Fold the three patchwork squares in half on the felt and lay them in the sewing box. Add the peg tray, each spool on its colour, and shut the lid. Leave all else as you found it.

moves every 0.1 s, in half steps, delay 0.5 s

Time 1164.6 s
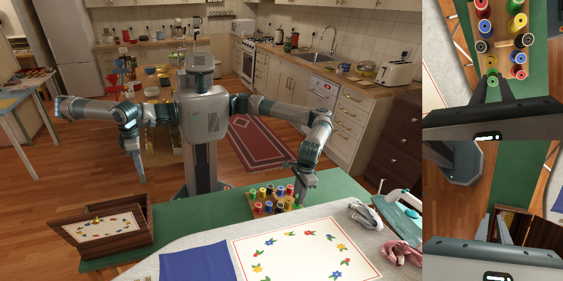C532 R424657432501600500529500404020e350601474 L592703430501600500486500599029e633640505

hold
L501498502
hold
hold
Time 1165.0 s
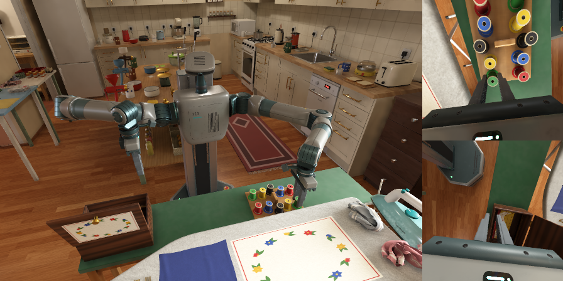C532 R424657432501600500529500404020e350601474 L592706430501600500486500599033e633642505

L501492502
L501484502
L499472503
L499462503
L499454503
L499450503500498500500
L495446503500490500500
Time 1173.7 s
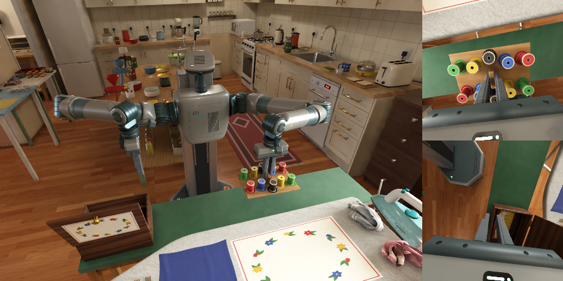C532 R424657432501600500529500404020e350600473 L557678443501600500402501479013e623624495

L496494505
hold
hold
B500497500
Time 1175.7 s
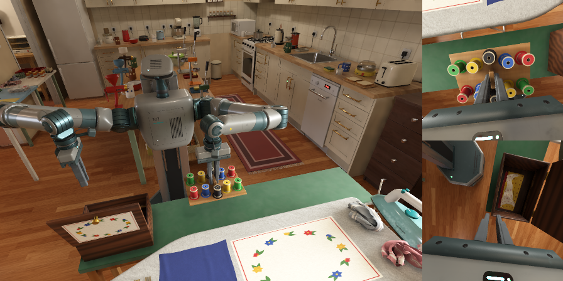C532 R370657417501600500529500404020e299600459 L495673430500600500403500476013e569620477

B500467500
B500477499
B500487500
hold
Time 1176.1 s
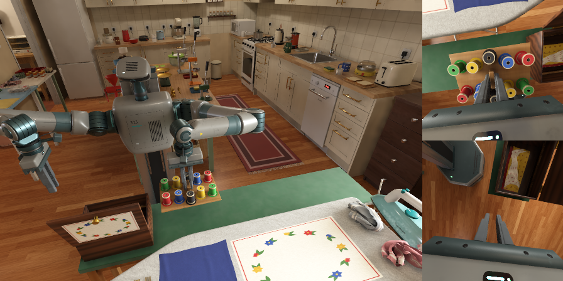C532 R345657410501600500529500404020e273600452 L470673423500600500403500476013e543620470

hold
hold
hold
hold
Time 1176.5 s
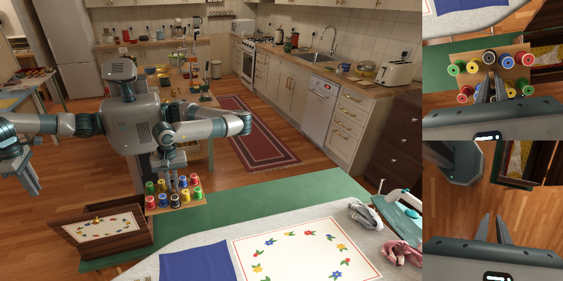C532 R332657407501600500529500404020e259600448 L457673419501600500403500476013e528620466

hold
hold
hold
L496496500
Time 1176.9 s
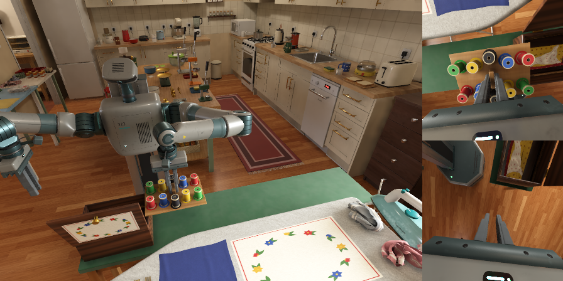C532 R333657407501600500529500404020e258600448 L458673420500600500403500476013e528620466

L483496496
L467496490
L453496485
L438498480
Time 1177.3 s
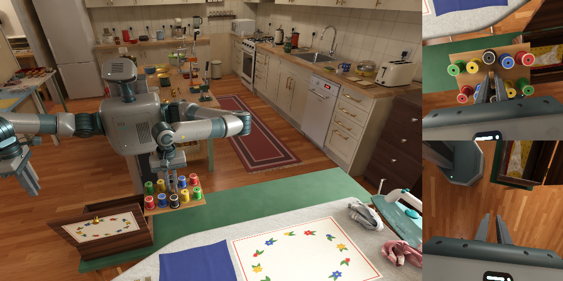C532 R332657407501600500529500404020e258600448 L457673420500600500403500476013e527620466

L426498476
L419498473
L415496471
L414496472
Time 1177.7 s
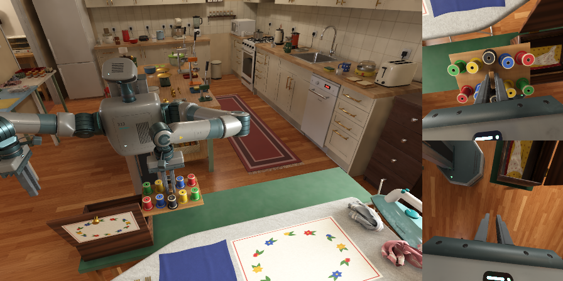C532 R332657407501600500529500404020e258600448 L454673418500600500403500476013e526620464

L416496473
L425496474
L434496478
L450496484e452494476
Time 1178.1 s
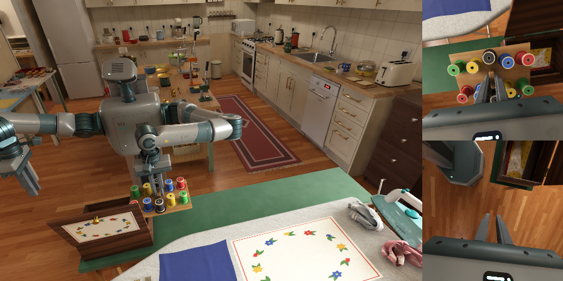C532 R332657407501600500529500404020e258600448 L442673414500600500403500476013e516619457

L466496491e463494483
L481496496e480496491
Le487498494
hold
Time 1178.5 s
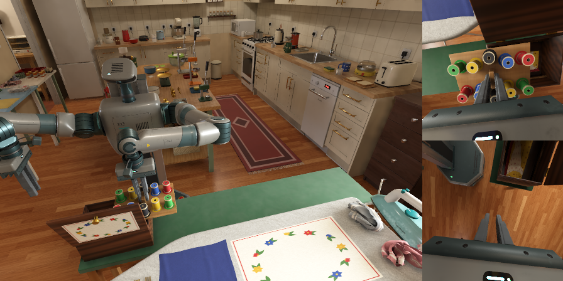C532 R332657407501600500529500404020e258600448 L429673409501600500403500476013e504619449

hold
hold
L493496500
L483496499
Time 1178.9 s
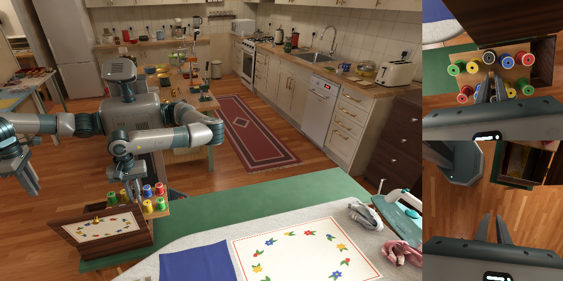C532 R332657407501600500529500404020e258600448 L423673407500600500403500476013e498618446

L465498494
L453498490
L442500487
L437500486
L439500486
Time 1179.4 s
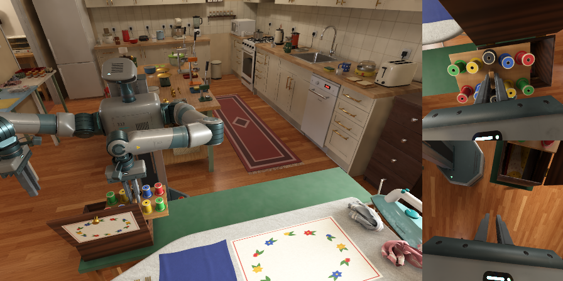C532 R332657407501600500529500404020e258600448 L422673407500600500403500476013e497617445

L446500489
L457504492
L467506493
L473510496
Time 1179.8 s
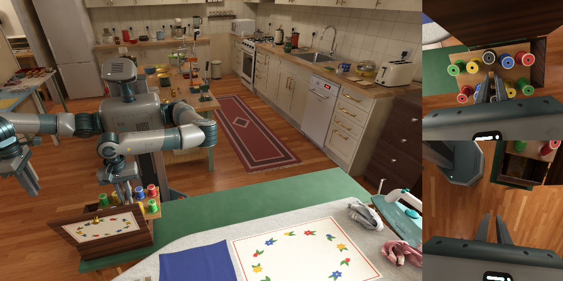C532 R332657407501600500529500404020e258600448 L414673404500600500403500476013e491617443

L478512495
L483512499
L487508499
L494504502
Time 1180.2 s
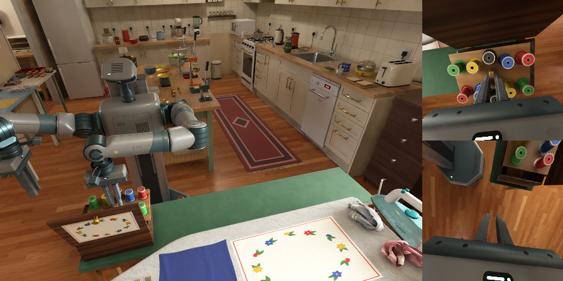C532 R332657407501600500529500404020e258600448 L406674402500600500403500476013e482618439

L498500501
hold
hold
L502500503
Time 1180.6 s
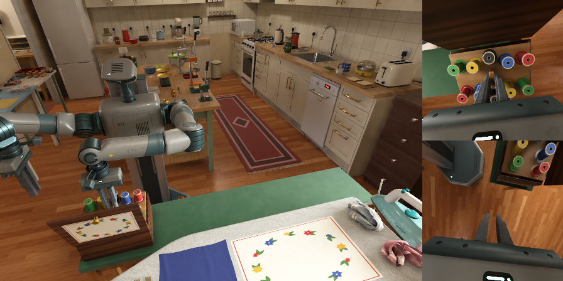C532 R332657407501600500529500404020e258600448 L402676401500600500403500476013e478619438

L502504503
L502510503500498500500
L501514502
L501514502
L501510502
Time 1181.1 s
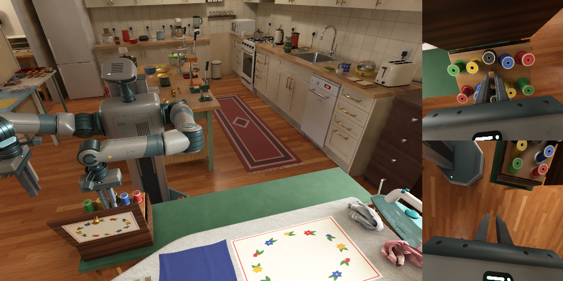C532 R332657407501600500529500404020e258600448 L401677401500600500403500476013e477620438

L500504504
L500500504
hold
hold
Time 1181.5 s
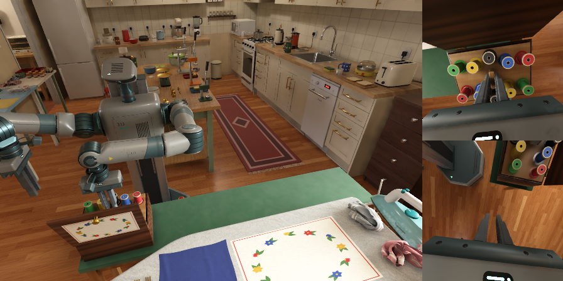C532 R332657407501600500529500404020e258600448 L401679401500600500403500475013e478621438

L501502502e497498499
L501508502
L502516503
L502524503
L502532503
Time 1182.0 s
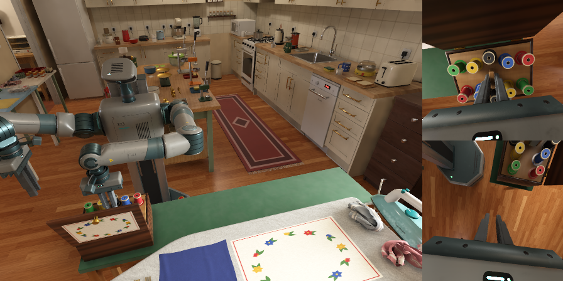C532 R332657407501600500529500404020e258600448 L401681401500600500403500475013e478622437

L501536502
L501534502
L501530502
L502524503
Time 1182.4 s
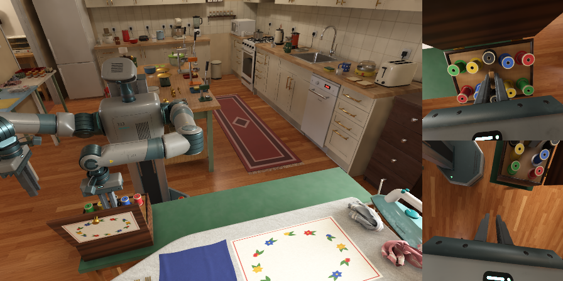C532 R332657407501600500529500404020e258600448 L401682401500600500403500475013e478622437

L502520503
L502514503
L501512502
L501508502
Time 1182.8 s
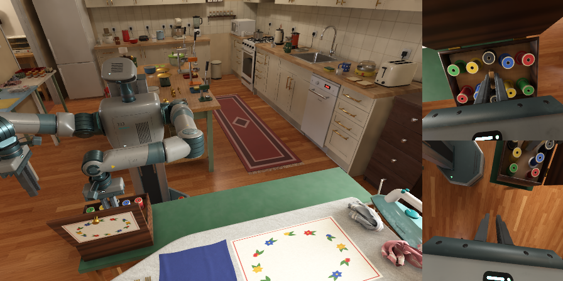C532 R332657407501600500529500404020e258600448 L401688401500600500403500475013e478626437

L501506502
hold
hold
hold
